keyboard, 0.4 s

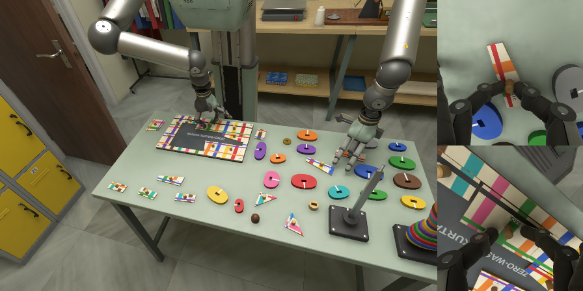R -106 665 799, 2 100 2, 91 -3 42, 27, tips 0 -24 145, 23 94 136, 0 21 147, -23 94 136. L 428 672 585, 0 100 0, 73 0 68, 7, tips 0 12 144, 23 -89 140, 0 -12 146, -23 -89 140. Base. Camera 1478, -7 71 70, 100 10 0

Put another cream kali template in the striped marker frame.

R> a4 r22 s7 q3 thumb 0 2 0 index 0 4 -4 ring 0 4 -4 L> a11 r26 w4 e4 x7 ring 0 5 2
